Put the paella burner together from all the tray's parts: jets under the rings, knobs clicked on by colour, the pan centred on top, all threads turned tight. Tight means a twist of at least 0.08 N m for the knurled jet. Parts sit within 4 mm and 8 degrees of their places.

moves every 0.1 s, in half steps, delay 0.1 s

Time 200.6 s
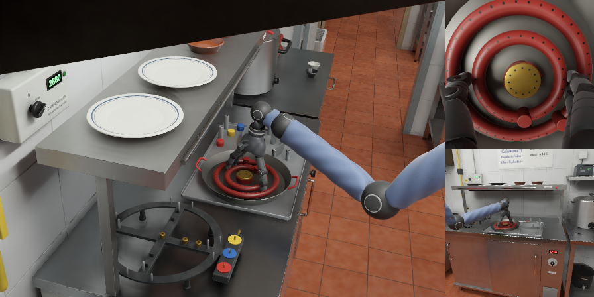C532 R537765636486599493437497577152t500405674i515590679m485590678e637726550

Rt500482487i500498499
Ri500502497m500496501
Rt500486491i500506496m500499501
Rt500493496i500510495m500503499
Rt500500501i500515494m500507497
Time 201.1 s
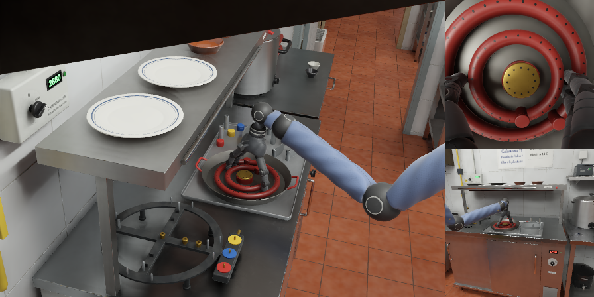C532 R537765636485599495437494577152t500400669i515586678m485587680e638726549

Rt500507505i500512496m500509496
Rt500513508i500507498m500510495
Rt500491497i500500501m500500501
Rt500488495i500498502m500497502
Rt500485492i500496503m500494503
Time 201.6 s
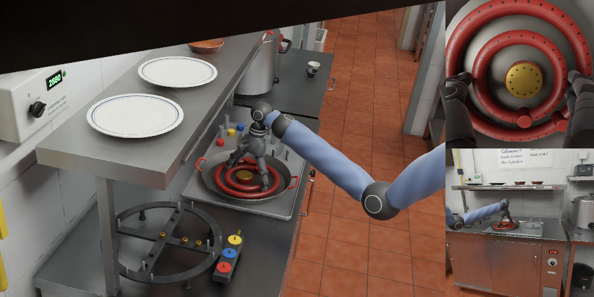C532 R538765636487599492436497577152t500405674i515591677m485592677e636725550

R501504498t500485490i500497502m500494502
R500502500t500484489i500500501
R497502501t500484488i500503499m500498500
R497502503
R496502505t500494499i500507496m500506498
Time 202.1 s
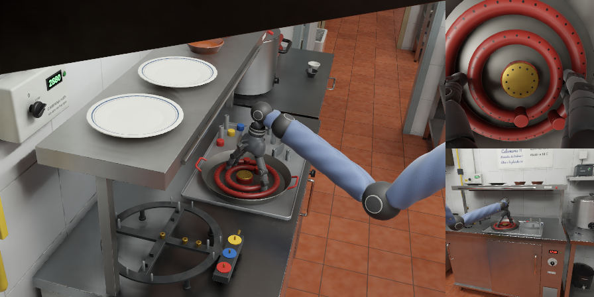C532 R537764637485599494437495577152t500398668i515584682m485585680e637726550

Rt500504506i500510494m500512496
Rt500510508m500516494
Rt500517509i500513493m500519492
R499502502t500510504i500515491m500520490
R499500502t500499498i500513493
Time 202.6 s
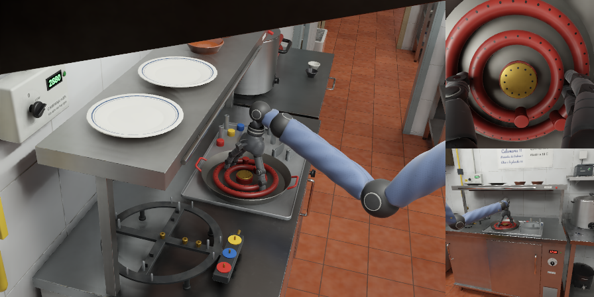C532 R536765637487599492437497577152t500406676i515592676m485593677e635724552

R499500504t500486491i500509497m500511493
R495500507t500476484i500495505m500505497
R495500507t500471480i500490507m500504497
R496498505t500470478i500489506
Rt500472481i500490505
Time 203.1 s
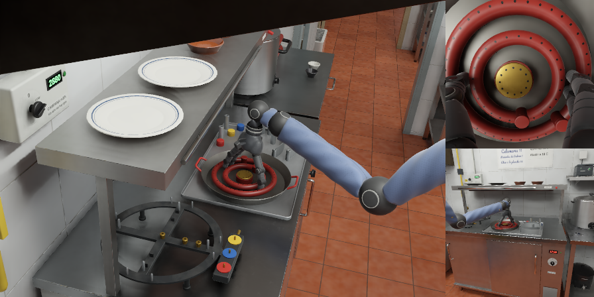C532 R535765639486599493437496577152t500402670i515588680m485590678e635723553

hold
Rt500478486i500507496m500516493
Ri500510494m500519492
R504500495i500511494
R503490497i500513492
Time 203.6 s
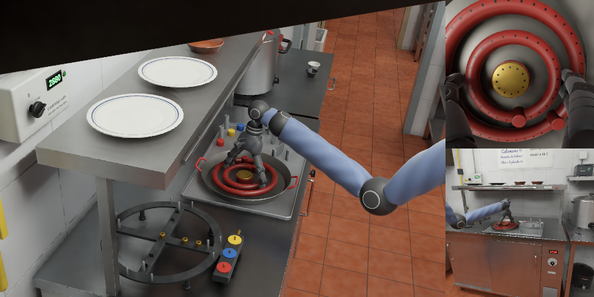C532 R534764640485599494437495577152t500397667i515583681m485584679e636724553

R503476497i500518491
R501458496i500523489m500520491
R501442496496502499500
R499440491498504499500i500505500
R493446485502504501500i500503501
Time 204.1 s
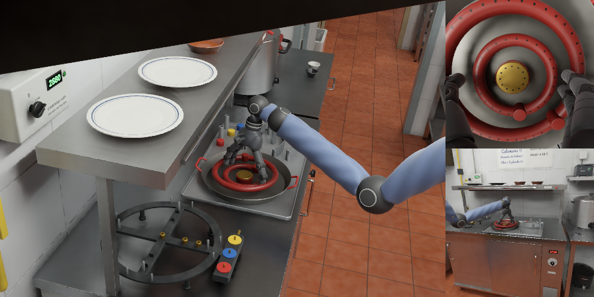C532 R535759639486599492437497577152t500397667i515584679m485585679e633722552

R486444476504506501500i500502501
R483436466504508501500i500509498e482490491
R476420455505512504500i500517494m500523490e477490481
R470416442504514506500t500482487i500525489
R464426429504516508500
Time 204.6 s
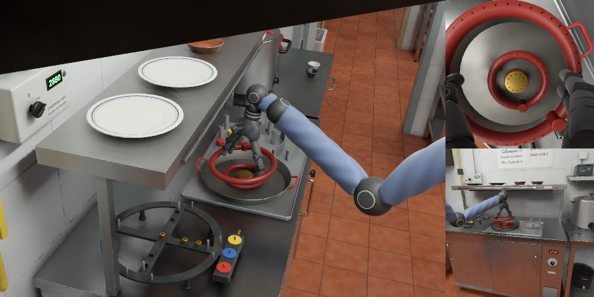C532 R530744632484599497443494582152t500395667i515582682m485583680e629721548

R459444421501520509500i500513493
R457468414499526508500i500510493m500520491
R455486413499530508500t500479486
R456498416499538508500i500517491
R457502420498542510500i500524490
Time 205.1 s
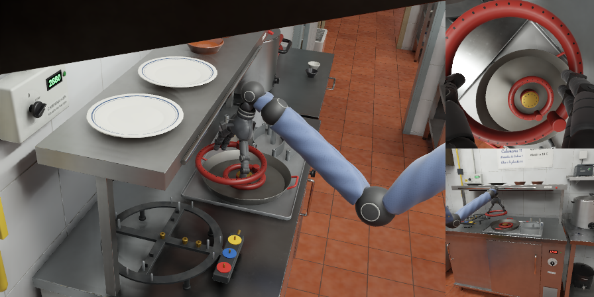C532 R518733609476597504467488594152t500396666i515583679m485584679e632726539

R458502423498546512500t500481487i500520492
R459502425495548513500
R459504425495546513500i500504500
R460504424495544513500i500502501
R464498417492540510500i500501501
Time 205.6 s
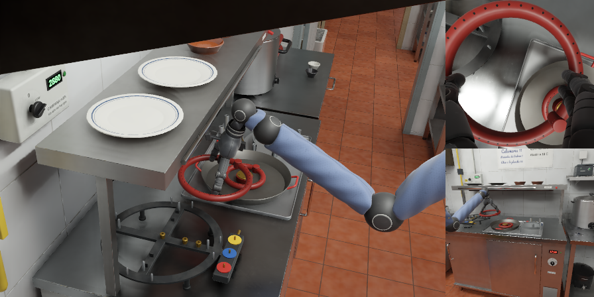C532 R507735591470595512507490599152t500397667i515584679m485584679e637729540

R472490409488534509500i500506499
R473480411480530514500i500512496m500523490
R468474418473530520500i500517494
R460476428468528529500
R455480437467526537500t500482487i500503498
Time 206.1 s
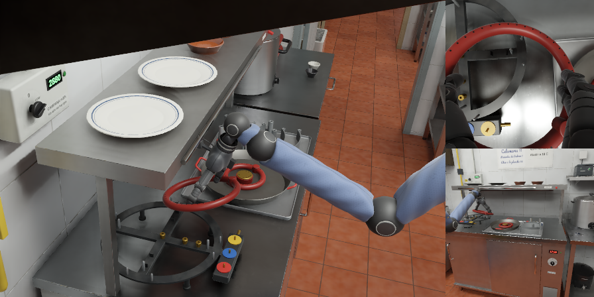C532 R496732567462592508543510590152t500395665i515593678m485582680e635730528

R454488439475526544500i500495501
R458492440488528549500t500482487i500494502e527518367
R466496436504532542500t500492494e553530443
R470492436515534529500e552530527
R476494442521528512500e521514593
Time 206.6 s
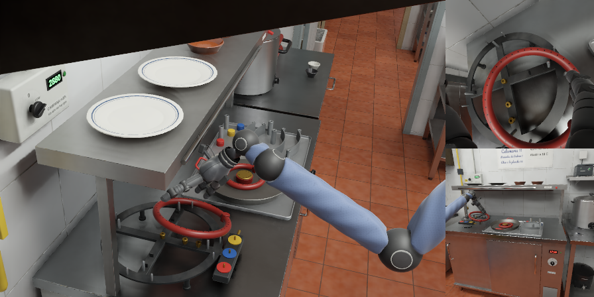C532 R484729551432573510554540574152t500376653i515591678m485605670e642735507

R484500451520520499500e484488620
R486502457519518490500e453462623
R488504457516516485500e427438612
R487510461511516476500e403418590
R485514465507516470500e390400573
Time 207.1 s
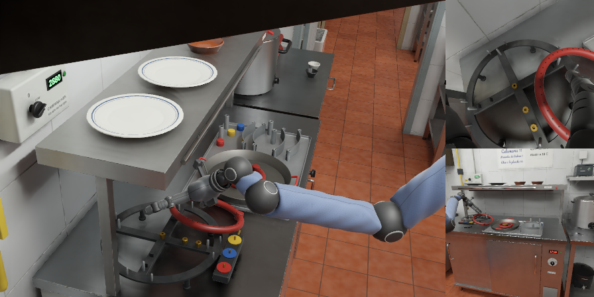C532 R479731539440572535569525568152t500376652i515591678m485605670e629724538

R482518468502518465500e390392549
R479532475495522456500e392398499
R476540485487526448500e400418436
R475542497474526450500
R481538512463524457500
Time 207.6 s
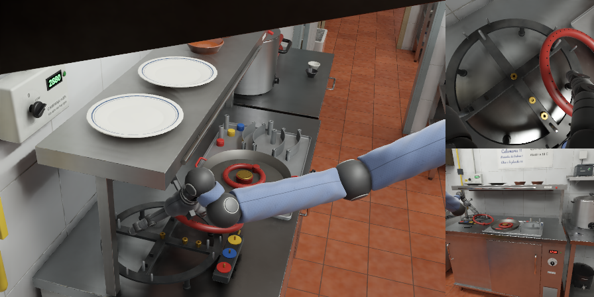C532 R474741535477588542586497551152t500376652i515591678m485605670e603699537

R491532518455516471500e454462411
R498520516456506486500e476480444
R505506510e493498472
R506496500494500504500m500501499
R505492493m500502498
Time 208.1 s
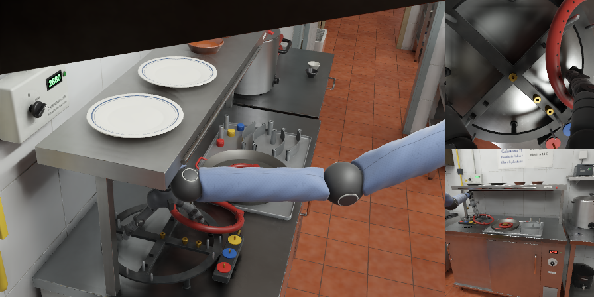C532 R472748538498599515589495544152t500376652i515591678m485607669e598695525

Rm500502498
Rm500502498
R503496499m500502498
Rm500502498
hold
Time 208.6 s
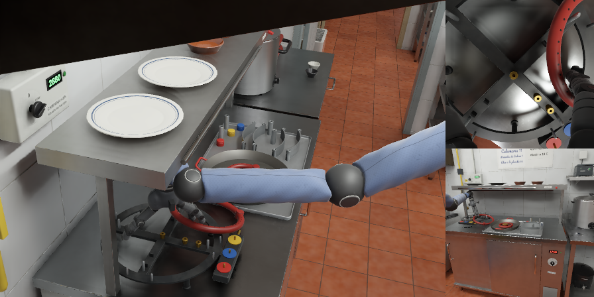C532 R472748537497599516590496544152t500376652i515591678m485610666e598696525

hold
R504494501
hold
R504496499
hold
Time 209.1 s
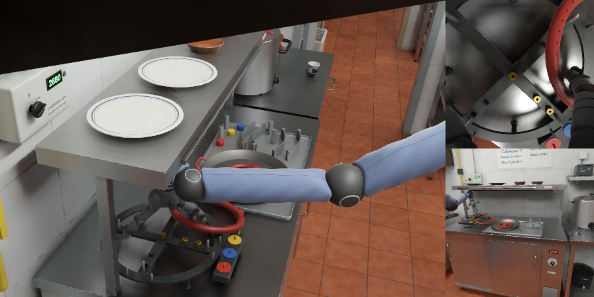C532 R472748538497599516590496544152t500376652i515591678m485611665e598696526

hold
R512494507499490508500t500536524i500497500m500475513
R522492515498480516500t500540526i500495502m500470515
R532494524498474523500t500532519i500497500m500478511
R533490527497472526500t500517508i500496501m500486505
R533492527497470526500t500516506i500490503m500486504
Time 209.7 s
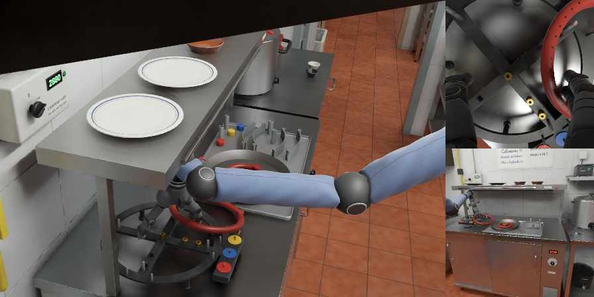C532 R476747541482598513582507557152t500412676i515586679m485586678e612711529

R533494527499470527500t500501501i500499500m500498501
R535494528499470527500t500506502i500495502m500495502
R540494532497470526500t500493497i500504498m500506498
R541494539497472520500t500494497m500506498
R544498544497476514500
